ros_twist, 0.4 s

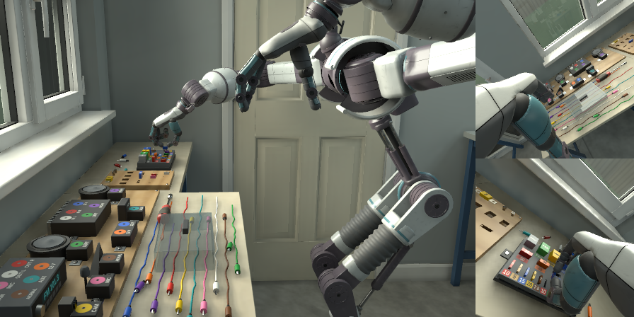R 743 -295 74, 5 -9 -99, 100 -3 5, 4, tips 24 40 134, 27 72 136, 9 56 79. L 362 582 369, 0 0 -100, -100 0 0, 119, tips 22 14 152, 30 -130 154, 6 -130 154. Base. Camera 445 1503 487, 0 -97 -25, -100 0 0

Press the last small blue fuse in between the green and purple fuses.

right_twist: {linear: {x: -0.002, y: -0.080, z: -0.028}, angular: {x: 0.00, y: 0.00, z: 0.00}}
right_gripper: {position: 0.000}
right_thumb: {thumb_x: 0.000, thumb_y: 0.000, thumb_z: 0.000}
right_index: {index_x: 0.000, index_y: 0.000, index_z: 0.000}
right_middle: {middle_x: 0.000, middle_y: 0.000, middle_z: 0.000}
left_twist: {linear: {x: 0.000, y: 0.000, z: 0.000}, angular: {x: 0.00, y: 0.00, z: 0.00}}
left_gripper: {position: 0.119}
left_thumb: {thumb_x: 0.000, thumb_y: 0.000, thumb_z: 0.000}
left_index: {index_x: 0.000, index_y: 0.000, index_z: 0.000}
left_middle: {middle_x: 0.000, middle_y: 0.000, middle_z: 0.000}
cmd_vel: {linear: {x: 0.000, y: 0.000}, angular: {z: 0.000}}
